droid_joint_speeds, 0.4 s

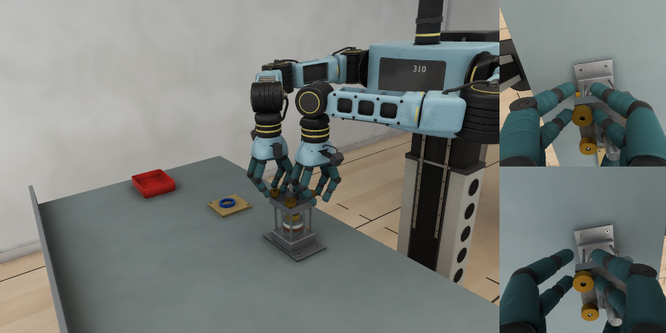R joints 89 15 -87 69 -92 92 64, 549 -52 145, 0 0 -100, -99 17 0, 19, tips 19 -18 131, 19 17 131, -19 21 131, -19 -19 131. L joints 87 21 -86 86 -93 93 55, 496 46 145, 0 0 -100, 99 -17 0, 16, tips 19 16 131, 19 -16 131, -19 -19 132, -19 19 131. Torso joints 715. Base. Camera 1025 622 530, -49 -79 -37, -83 55 -6

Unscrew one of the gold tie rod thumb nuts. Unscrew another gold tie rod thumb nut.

[0.00, 0.00, 0.00, 0.00, 0.00, 0.00, 0.00, 1.00, 0.000, 0.018, -0.005, 0.000, -0.026, -0.011, 0.000, -0.027, -0.008, 0.000, 0.029, -0.010, 0.00, 0.00, 0.00, 0.00, 0.00, 0.00, 0.00, 1.00, 0.000, -0.015, -0.007, 0.000, 0.025, -0.011, 0.000, 0.026, -0.012, 0.000, -0.026, -0.011, 0.000, 0.000, 0.000, 0.000]
